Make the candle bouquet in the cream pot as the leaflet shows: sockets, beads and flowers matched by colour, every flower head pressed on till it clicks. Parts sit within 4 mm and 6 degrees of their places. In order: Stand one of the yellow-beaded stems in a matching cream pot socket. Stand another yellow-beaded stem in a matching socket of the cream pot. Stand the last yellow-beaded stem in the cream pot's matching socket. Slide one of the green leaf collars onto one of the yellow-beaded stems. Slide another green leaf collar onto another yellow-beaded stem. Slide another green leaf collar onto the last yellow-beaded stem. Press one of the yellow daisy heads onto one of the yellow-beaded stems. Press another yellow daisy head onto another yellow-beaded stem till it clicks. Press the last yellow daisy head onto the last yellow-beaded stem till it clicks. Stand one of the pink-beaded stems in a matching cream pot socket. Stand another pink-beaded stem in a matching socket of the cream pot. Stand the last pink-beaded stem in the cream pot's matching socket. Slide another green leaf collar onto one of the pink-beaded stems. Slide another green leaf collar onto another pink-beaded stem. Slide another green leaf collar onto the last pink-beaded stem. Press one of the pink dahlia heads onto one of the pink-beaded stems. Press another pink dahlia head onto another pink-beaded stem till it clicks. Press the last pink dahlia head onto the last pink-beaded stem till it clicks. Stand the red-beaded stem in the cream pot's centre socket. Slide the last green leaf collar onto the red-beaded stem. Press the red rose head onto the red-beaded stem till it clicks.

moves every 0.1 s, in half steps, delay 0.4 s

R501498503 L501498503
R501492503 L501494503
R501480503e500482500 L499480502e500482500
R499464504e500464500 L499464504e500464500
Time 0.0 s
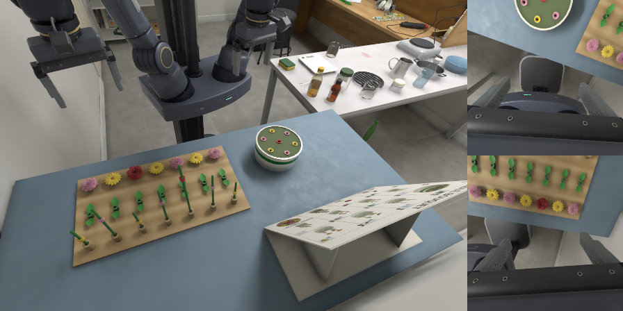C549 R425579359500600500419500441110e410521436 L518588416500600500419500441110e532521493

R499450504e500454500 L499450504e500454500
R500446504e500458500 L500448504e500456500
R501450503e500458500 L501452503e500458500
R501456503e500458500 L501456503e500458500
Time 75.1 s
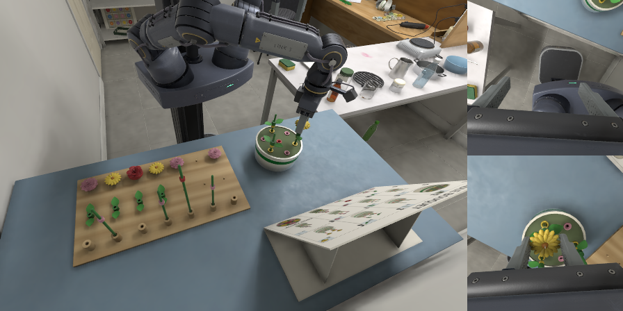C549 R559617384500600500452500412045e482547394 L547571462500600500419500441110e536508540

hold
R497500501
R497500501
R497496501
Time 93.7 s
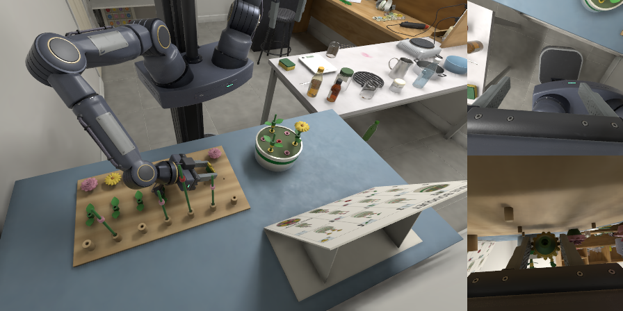C549 R490649363574548547447500584046e404567374 L547571462500600500419500441110e536508540

R501498503500500500520
hold
hold
hold
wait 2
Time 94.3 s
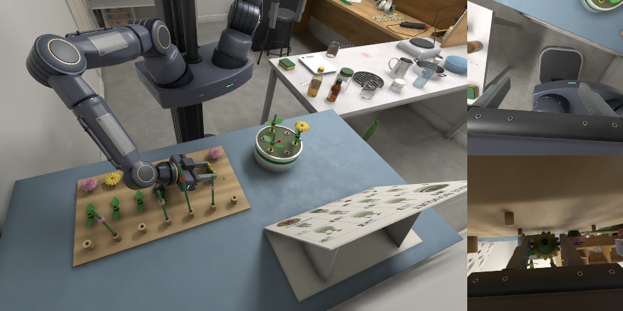C549 R490649363574548547446500584046e404567374 L547571462500600500419500441110e536508540

R499490502
R499476502
R499468502499500504500
R499470502494500509500
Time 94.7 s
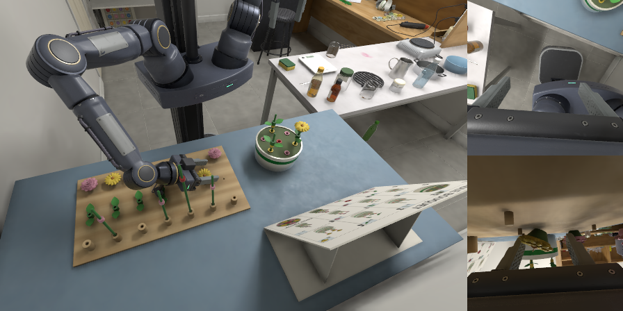C549 R490649363574548547446500584066e404567374 L547571462500600500419500441110e536508540

R498478499490500515500
R496488500483500526500
R496494499481500531500
R496494500480500535500
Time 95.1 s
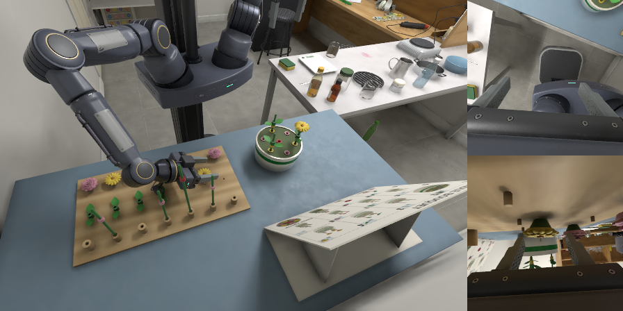C549 R490646363574549547447500584066e404564375 L547571462500600500419500441110e536508540

R494494500478500534500
R494494500479500532500
R496496499479500532500
R496494499478500534500
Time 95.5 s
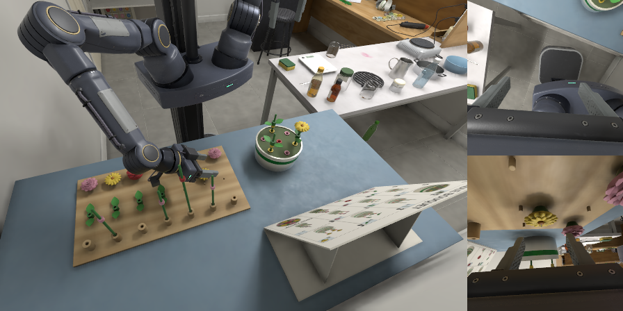C549 R490643362564565540447500585066e409551377 L547571462500600500419500441110e536508540

R496494500480500535500
R497494501480500535500
R497494501478500534500e563464527
R497494501478498534500
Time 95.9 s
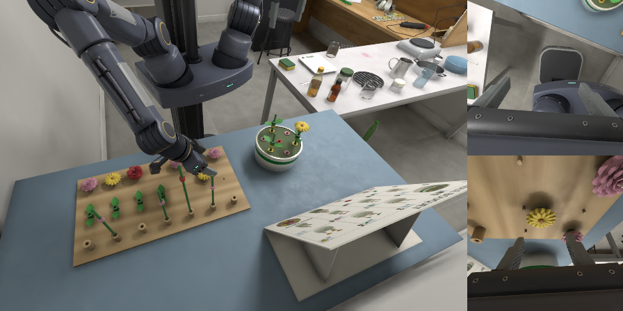C549 R489642362545584528447500585066e420538382 L547571462500600500419500441110e536508540

R497494501479498532500
R497494501481500531500
R497494501484502524500
hold
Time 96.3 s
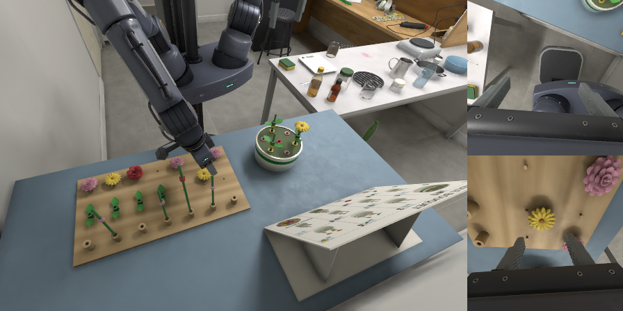C549 R488641362523596514447500585066e433528388 L547571462500600500419500441110e536508540

hold
hold
hold
R498502499500486500500
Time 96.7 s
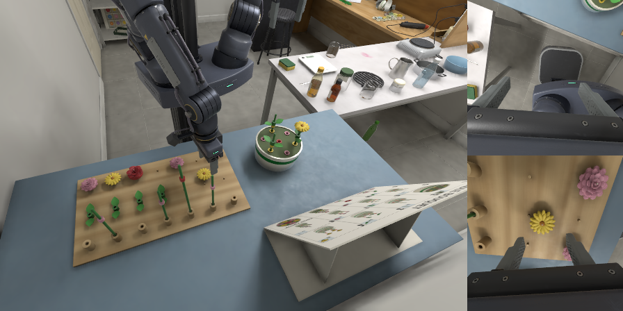C549 R488640361501600501447500585066e446523394 L547571462500600500419500441110e536507540

R494506498500474500500
R491510494500468500500
R491512494500466500500
R493510495500466500500
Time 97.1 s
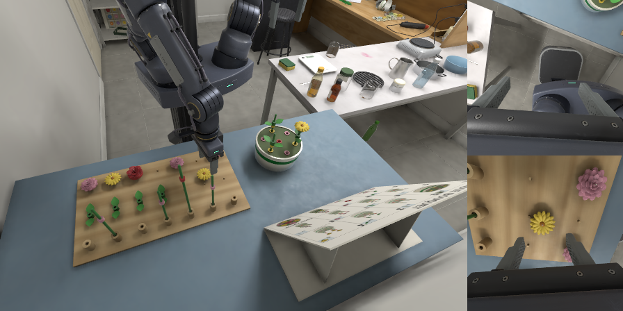C549 R488640361500600500447500585066e447523395 L547571462500600500419500441110e536508540

R493510495500466500500
R493510497500466500500
R493514497500468500500
R494522498500478500500
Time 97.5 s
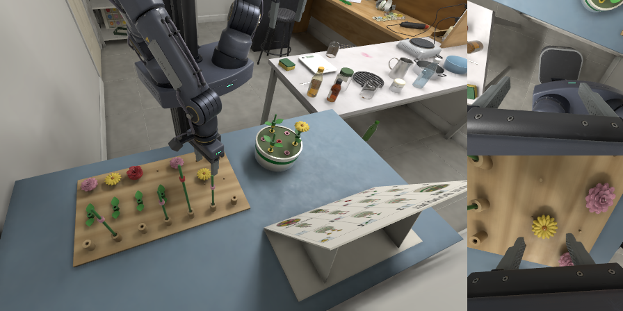C549 R487642360500600500430500571066e445525392 L547571462500600500419500441110e536508540

R496532499
R498532499
R500526500500500500460
R499514502500500500460
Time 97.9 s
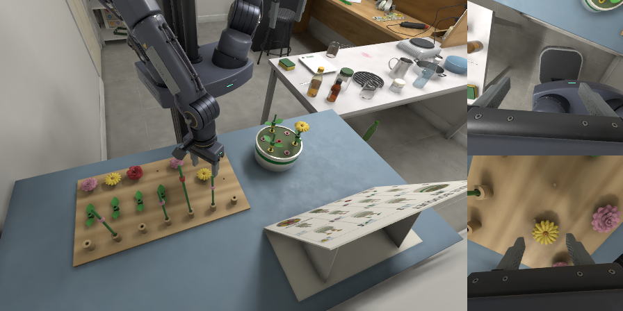C549 R485645359500600500414500551066e444527390 L547571462500600500419500441110e536508540

R499506502498500499460
R499500502498500499460
R499498502500500500460
R499498502500500500490
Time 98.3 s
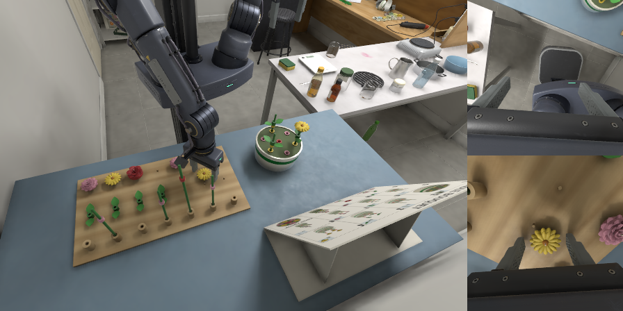C549 R485651359500600500412500548066e446531387 L547571462500600500419500441110e536508540

R499500502500500500490
R499498502500500500490
hold
hold
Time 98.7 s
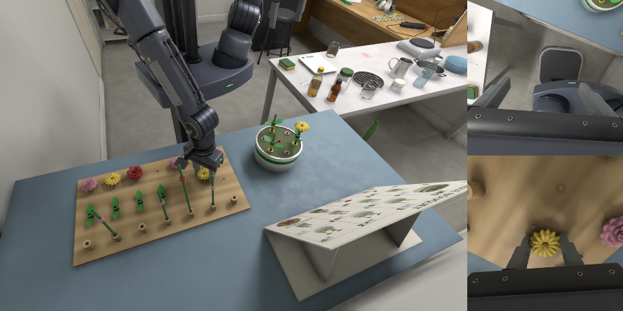C549 R485652359500600500412500548045e446531387 L547571462500600500419500441110e536508540

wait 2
R499486502
R501472503
R511452511500498500500e485478518
R526440521500496500500
R546440535500494500500
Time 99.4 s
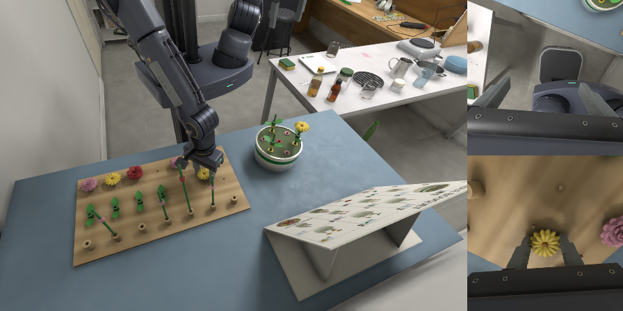C549 R485652359500600500412500548045e446531387 L547571462500600500419500441110e536508540

R563442546500492500500
R570446551500492500500
R574446553500494500500
R572448552500494500500
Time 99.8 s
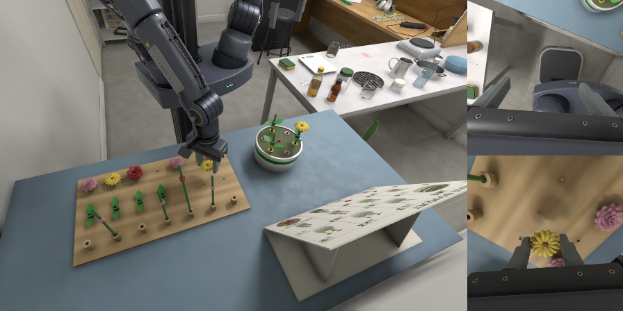C549 R489642361500600500411500546045e444527390 L547571462500600500419500441110e536508540

R572446552500494500500
R571444554500494500500
R571446554500494500500e528494517
R572448552500492500500
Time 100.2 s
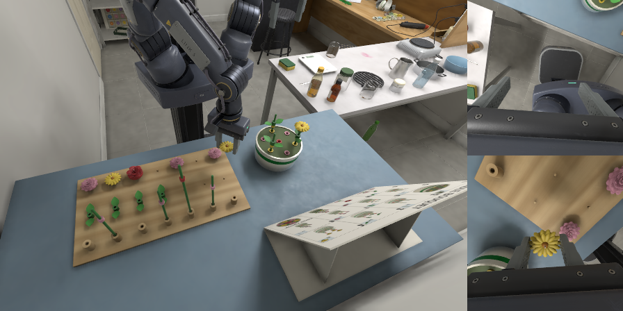C549 R504630372500600500409500542045e449522397 L547571462500600500419500441110e536508540

R570448551500492500500
R566450550500494500500
R560454545501496498500
R544464535501496498500
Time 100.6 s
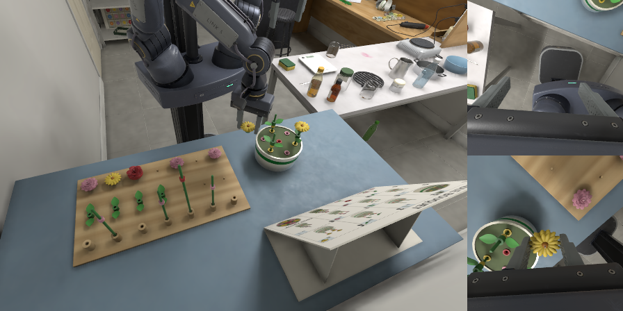C549 R520619384500600499407500537045e455519402 L547571462500600500419500441110e536508540

R526480521
R512490509500498500500
R501496503
hold
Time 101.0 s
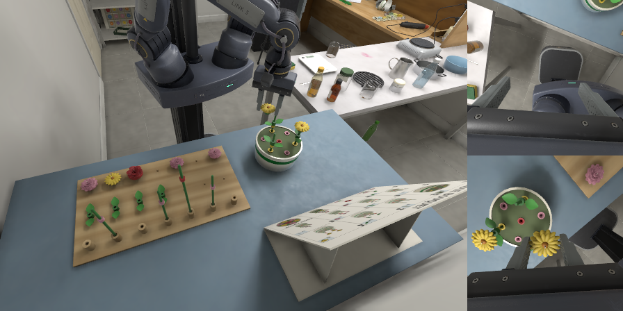C549 R534609393500600500406500533045e462519407 L547571462500600500419500441110e536508540

hold
hold
hold
R496500499
hold
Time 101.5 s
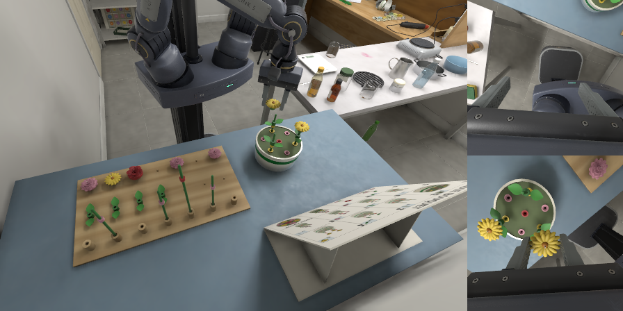C549 R536607395500600500405500532045e465519408 L547571462500600500419500441110e536508540

R496498499
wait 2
R506506507
R514514514
R522524520
R525528518
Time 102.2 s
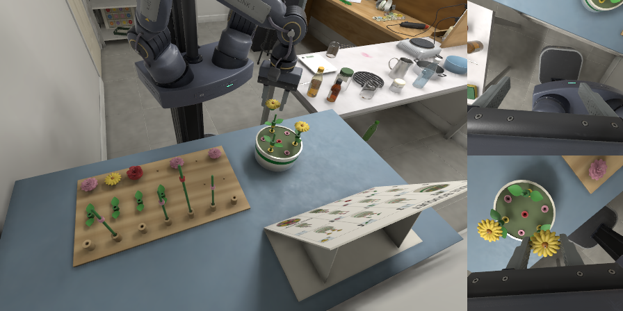C549 R536607395500600500405500532045e464519408 L547571462500600500419500441110e536508540

R515528512
R504524506
R499522504
R497522501
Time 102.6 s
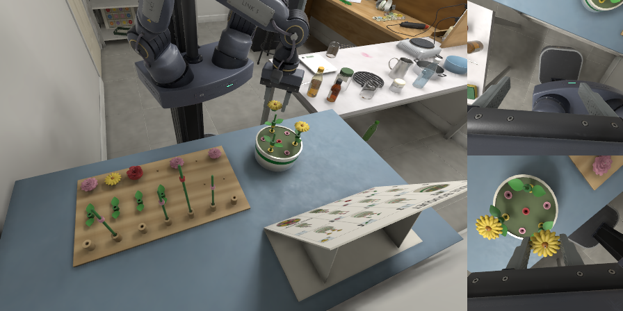C549 R539610397500600500405500532045e468520408 L547571462500600500419500441110e536508540

R497522501
R497524501
R497522501
R498526499
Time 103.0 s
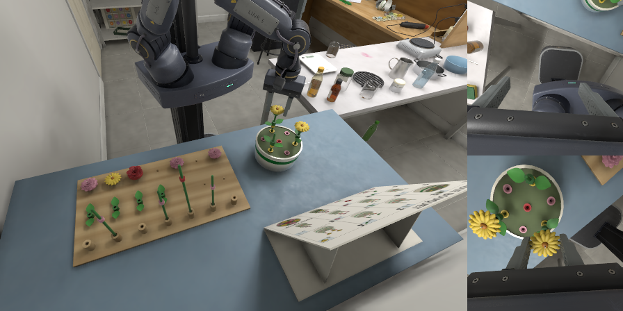C549 R541616399500600500405500532045e471523408 L547571462500600500419500441110e536508540

R496526499
hold
hold
R494514500
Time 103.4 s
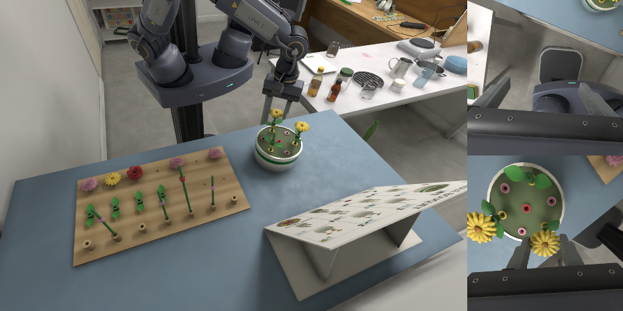C549 R541619399500600500405500532045e473524408 L547571462500600500419500441110e536507540

R494502500
R496492500
R497482501
R497482501
